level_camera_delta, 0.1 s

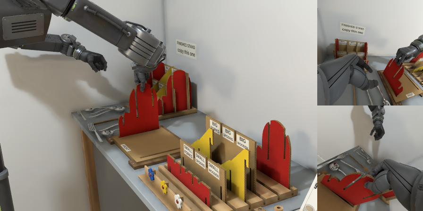R -96 438 1580, -5 99 11, -44 -12 89, 0, tips 11 31 104, 19 43 105, 4 44 105, -9 36 47, -18 35 43. L -268 389 1742, 34 60 -73, -89 -5 -45, 14, tips 13 -21 105, 13 -57 106, 5 -37 62, -8 -34 55, -18 -33 50. Base. Camera 612, -2 31 95, 100 6 0

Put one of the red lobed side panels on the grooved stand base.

R500512499499500500500t503527487i497483492m500487492r500500500l500500500 L500500500500500500501t500500500i500500499m500500501r499500500l500501500 B500500500
